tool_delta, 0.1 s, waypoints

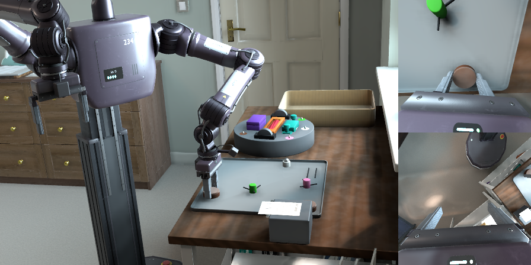R -380 379 1242, 0 100 0, 81 0 59, 110. L -25 755 1560, 0 100 0, -38 0 -92, 54. Base. Camera 778, -3 33 94, 100 9 0

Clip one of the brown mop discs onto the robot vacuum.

R500500500500500500500 L501499497500501500490 B500500500
